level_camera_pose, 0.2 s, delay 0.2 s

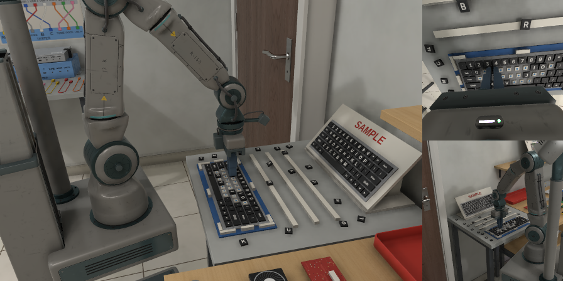R 34 494 819, 0 100 0, 18 0 -98, 4. Base. Camera 518, -2 44 90, 100 5 0
R508623455500600500518500402004 B500500500

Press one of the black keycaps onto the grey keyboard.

R509622455500600500518500402007
